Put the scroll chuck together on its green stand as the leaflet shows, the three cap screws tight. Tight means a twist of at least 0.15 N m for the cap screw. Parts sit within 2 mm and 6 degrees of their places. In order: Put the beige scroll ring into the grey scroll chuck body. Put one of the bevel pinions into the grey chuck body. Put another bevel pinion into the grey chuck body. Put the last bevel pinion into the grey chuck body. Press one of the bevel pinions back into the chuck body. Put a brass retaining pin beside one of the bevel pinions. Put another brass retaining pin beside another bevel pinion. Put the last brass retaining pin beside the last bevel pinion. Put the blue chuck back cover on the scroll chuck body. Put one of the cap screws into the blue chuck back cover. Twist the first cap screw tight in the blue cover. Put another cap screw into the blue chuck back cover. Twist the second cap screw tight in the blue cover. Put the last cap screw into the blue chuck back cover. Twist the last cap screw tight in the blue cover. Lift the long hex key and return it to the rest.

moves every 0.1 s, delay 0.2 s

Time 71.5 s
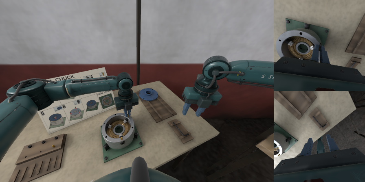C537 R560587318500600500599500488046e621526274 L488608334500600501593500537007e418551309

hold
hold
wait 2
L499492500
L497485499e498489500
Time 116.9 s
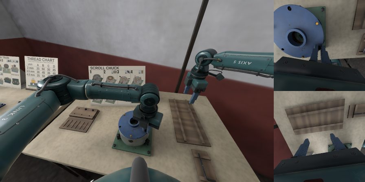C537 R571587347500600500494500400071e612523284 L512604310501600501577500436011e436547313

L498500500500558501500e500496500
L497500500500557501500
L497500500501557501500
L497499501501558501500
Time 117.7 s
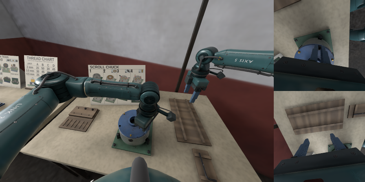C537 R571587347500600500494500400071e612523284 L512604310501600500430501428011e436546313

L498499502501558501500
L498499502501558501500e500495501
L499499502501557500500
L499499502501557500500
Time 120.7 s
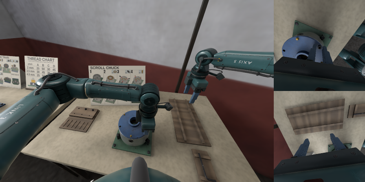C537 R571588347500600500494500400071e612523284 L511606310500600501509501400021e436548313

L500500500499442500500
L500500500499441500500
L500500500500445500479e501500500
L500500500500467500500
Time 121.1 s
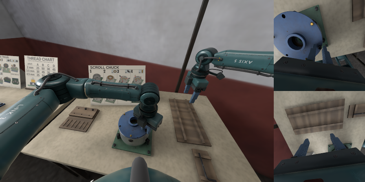C537 R571587347500600500494500400071e612523284 L511605310500600500583500445021e436548313

L500500500500489500500
L499500500500498500500
hold
hold
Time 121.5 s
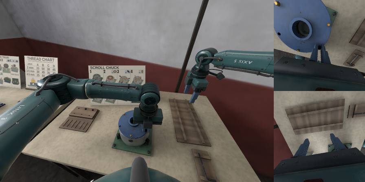C537 R571588347500600500494500400071e612523284 L511605310500600500600500494011e436548313

L499500500500524500500
L499500500500547500500
L499500500500555500500
L499500500500556501500e500496500
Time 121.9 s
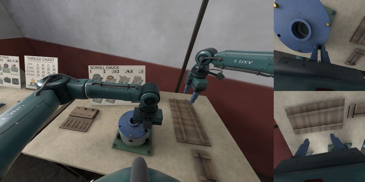C537 R571588347500600500494500400071e612523284 L511605310501600500596500471011e436548313

Re500501500 L499500500501557501500
L499500500501557500500e501497500
L498500500500556501500
L498500500500556501500
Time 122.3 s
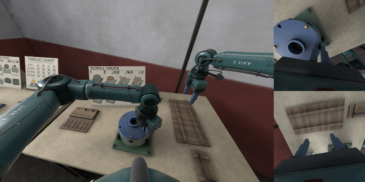C537 R571588347500600500494500400071e612523284 L511606310500600501551500414011e437548313

L498500501500556501500
L498500501500556501500
L498500501501556500500e500495501
L499500501501557500500
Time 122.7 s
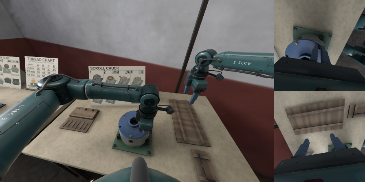C537 R571589347500600500494500400071e612524284 L511607310500600500461500408011e436549313

L499500501501557501500
L499500501501556501500
L499500501501556500500
L499500501500556500500e499496500
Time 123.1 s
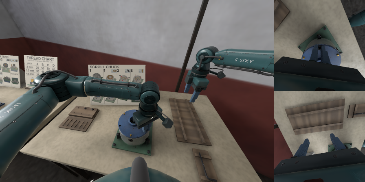C537 R571586347500600500494500400071e612523284 L511604310500600500409500459011e436545313

L499500501500556500500
L499500501501553500500
L499499501501541500500
L499499501501528500500
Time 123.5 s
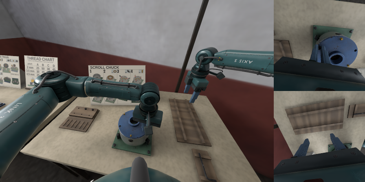C537 R571587347500600500494500400071e612523284 L511605310500600500409501541011e436546313

L499499501500521500500
L499499501500518501510
L499499501501511501500
hold
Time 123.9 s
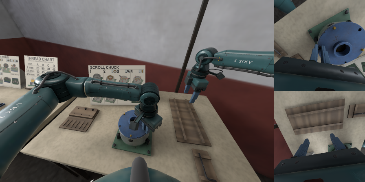C537 R571587347500600500494500400071e612523284 L511605310501600500442500581011e436546313

hold
hold
hold
L500501500499478500500e500497501
L500501500499456499500
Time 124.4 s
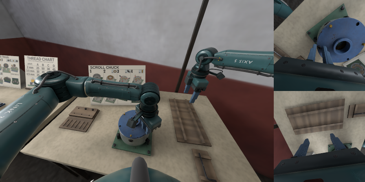C537 R571587347500600500494500400071e612523284 L511605310500600501447499585021e437546313

L500500500500449499500
L500500500500449500500
L500500500500448500500
L500500500500452500479
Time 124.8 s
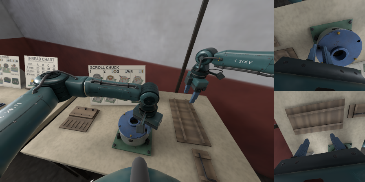C537 R571587347500600500494500400071e612523284 L511605310501600500412500547021e436546313

L500500500500470500500e502499500
hold
hold
hold
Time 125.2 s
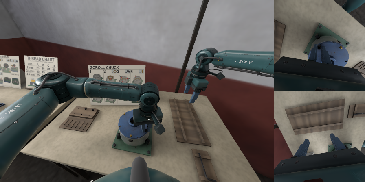C537 R571588347500600500494500400071e612523284 L511605310501600501401501484012e436547313

hold
L499500499500514500500
L499500499500528500500
L499500499500529501500
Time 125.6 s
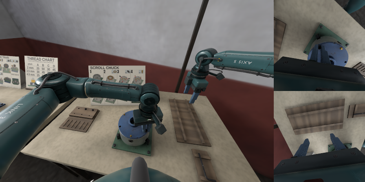C537 R571588347500600500494500400071e612523284 L511606310500600501401501486011e436546313

L499500500500524501500
L499500500500521501500
L499500500500519500510
L498500500500512500508
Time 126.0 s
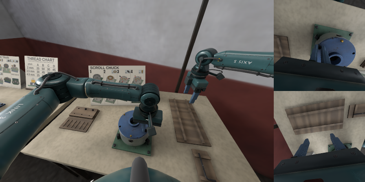C537 R571588347500600500494500400071e612523284 L511606310500600501404500528012e437547313

L499500500500505500500
hold
hold
hold
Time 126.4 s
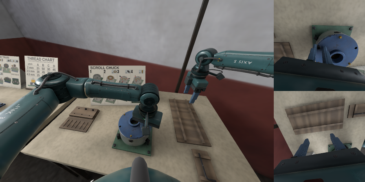C537 R571588347500600500494500400071e612523284 L511606310500600501407500538020e436547313

L499493500500499500500
L497486502500498500500
Re500500499 L488486507500492500500e487489498
L476489513500484500500
L463488519499476500500
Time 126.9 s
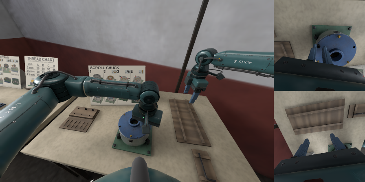C537 R571588347500600500494500400071e612523284 L510603311500600501407500537020e436545313

L453486524499470500500
L447488528500466500500
L445493529500464500503
L445501529500464500500e459497480
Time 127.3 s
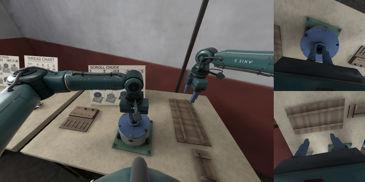C537 R571587347500600500494500400071e612523284 L495597318500600500400500503020e421541310

L446508529500464501503
L447515528500464501500
L447521527500465500500
L447522528500466500500
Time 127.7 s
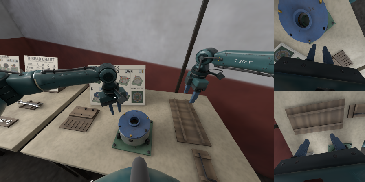C537 R571587347500600500494500400071e612523284 L468597333500600500417501444024e399542299

L447523528500466500504
L449523527500466500500e487506489
L448522527500466501500
L448521528500466501500
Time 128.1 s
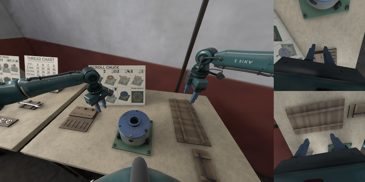C537 R571587347500600500494500400071e612523284 L448606343501600500451500413028e392546293

L449522527500466500504
L452521525500468500500
L457519522501472501500
L469514517501480501500
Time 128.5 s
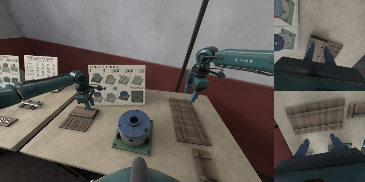C537 R571586347500600500494500400071e612522284 L425615355501600499502499400032e389549291

L481509511500487500500
L492504506500494500500
hold
hold
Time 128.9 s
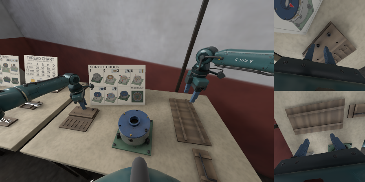C537 R571586347500600500494500400071e612522284 L410621363501600499534499406032e391552292

hold
L500508500501500500491e500499499
L500515500
L500512500
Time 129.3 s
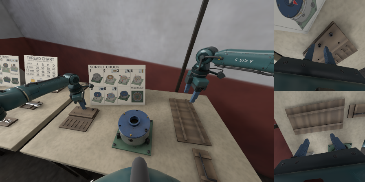C537 R571586347500600500494500400071e612522284 L410621363501600500535499406032e391552292

hold
hold
L501500500500500500477
hold
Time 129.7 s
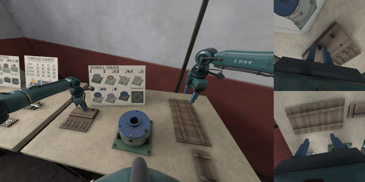C537 R571588347500600500494500400071e612523284 L410627363501600500535500406023e392554292

L500500500
hold
hold
hold
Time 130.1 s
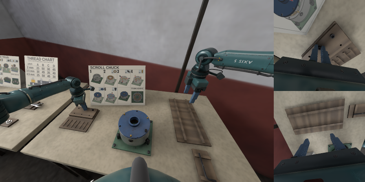C537 R571587347500600500494500400071e612523284 L410627363501600500535500406011e392554293

L500492500
L502485499500498501500
L509485498500492500500
L518489496500485500500
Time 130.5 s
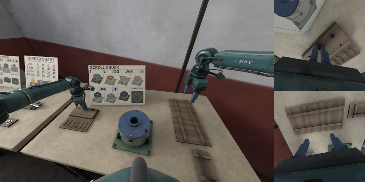C537 R571587347500600500494500400071e612523284 L410624363500600500536500407011e391553292

R500500500 L531490492500474500500
L542489489500464500500
L549488488499458499500e508493508
L553488487499454499500
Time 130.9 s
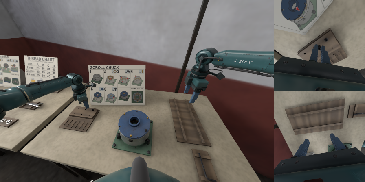C537 R571587347500600500494500400071e612523284 L418620361500600501557501418011e391552292

L555487486500452500500
L556487486500451500500
L556487486500451499500e520495515
L557487486499451499500e524495516
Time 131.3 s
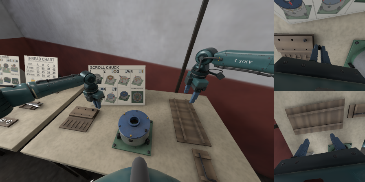C537 R571587347500600500494500400071e612523284 L441615355500600500596500471011e396549296

L556487486499451499500e528494517
L556487486500450499500
L556487485500450500500
L555487485499451500500
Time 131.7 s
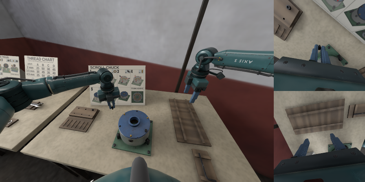C537 R571588347500600500494500400071e612523284 L469608349500600500585500552011e410547306

L552488487500455499500
L545489489500461500500e533493510
L533492492500470500500e526493506
L523495493500480499500e518497504
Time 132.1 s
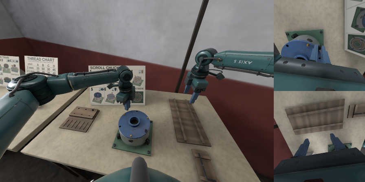C537 R571588347500600500494500400071e612523284 L490604343500600500539500592011e422547310

L511498497500489499500
L503499500
hold
hold
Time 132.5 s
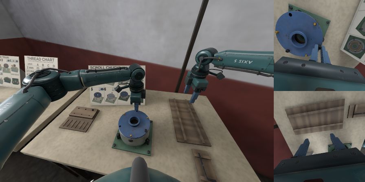C537 R571587347500600500494500400071e612523284 L500601340501600500506500600011e431544312

L500500500500500498500
L500500500500500495500
L500501500500500494500
L500501500500500494500
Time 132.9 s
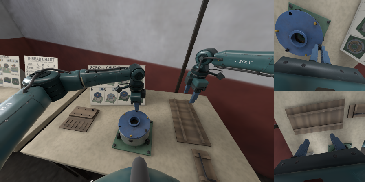C537 R571588347500600500494500400071e612523284 L501601340503600500506500600011e429545312

L500500500499500493500
L499500500499500493500
L500501500500500494500
L500500500500500495500
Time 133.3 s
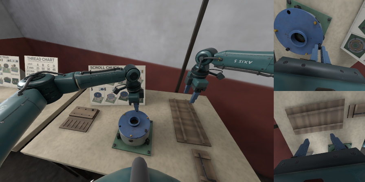C537 R571588347500600500494500400071e612523284 L500601340512599499506500600011e425547311

L500500500
L500500500500500499500
hold
hold
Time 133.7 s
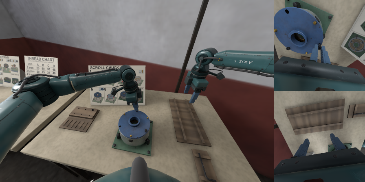C537 R571588347500600500494500400071e612523284 L500601340519598499506500600011e422549310

L500503500499500500500
L501506500499500501500
L501507500
L500506500
L499506500
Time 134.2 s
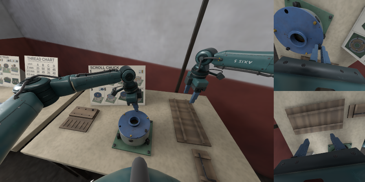C537 R571588347500600500494500400071e612523284 L501603340518598498506501600011e423550310

L499505500
L500503501
hold
hold
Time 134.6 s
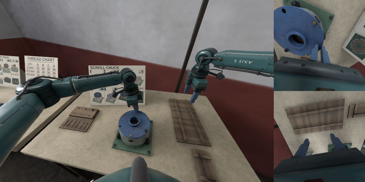C537 R571587347500600500494500400071e612523284 L501604340518598498506501600011e422551310

L499503501500500500510
hold
hold
hold
L501500499500500502500
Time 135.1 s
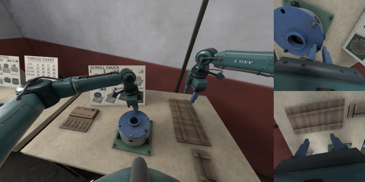C537 R571588347500600500494500400071e612523284 L501605340518598498506501600021e422551310

L501499500500500505500
L500499501501500508500
L500499500501500508500
L500499500501500508500
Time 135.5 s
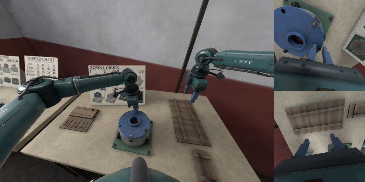C537 R571587347500600500494500400071e612523284 L501605340515599498506501600021e424550311

L500499500501500508500
L501499500501500506500
hold
L500500500500500501500
